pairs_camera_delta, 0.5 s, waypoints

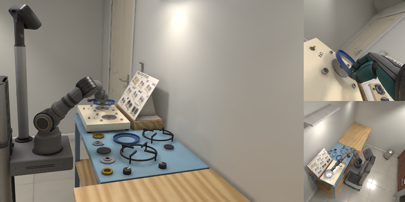R -335 20 1861, -8 70 71, 2 -71 71, 0, tips 13 34 103, 18 45 105, 3 46 104. Base. Camera 605, 7 -97 -24

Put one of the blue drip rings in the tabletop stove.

position x=-1 y=+0 z=+0 rotation rx=+0.1 ry=+0.0 rz=+0.0 thumb thumb_x=+2 thumb_y=+12 thumb_z=-4 index index_x=-1 index_y=-12 index_z=-5 middle middle_x=+1 middle_y=-6 middle_z=-3 | base forward=-6 left=+15 turn_left=+0.0
